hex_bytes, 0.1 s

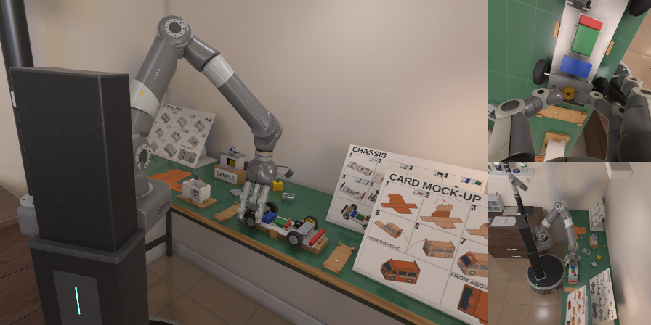R 83 475 927, -1 100 0, -37 0 -93, 16, tips 0 -22 159, 30 95 176, 0 17 161, -30 95 176. Base. Camera 539, 2 33 95, 100 -7 0

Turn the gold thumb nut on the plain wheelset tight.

8008008007F680094FFED800800800800800800800800800800800800800800800
